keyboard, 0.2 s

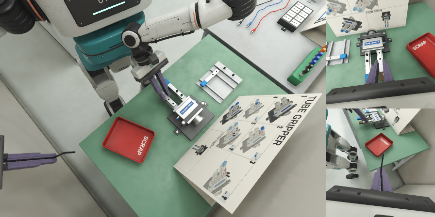R -328 561 39, 55 82 15, 25 0 -97, 4. L 24 644 293, 41 82 -41, -71 0 -70, 15. Base. Camera 703, 2 94 34, 100 -3 0

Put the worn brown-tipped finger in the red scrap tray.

R> x4 L> r21 s1 x14
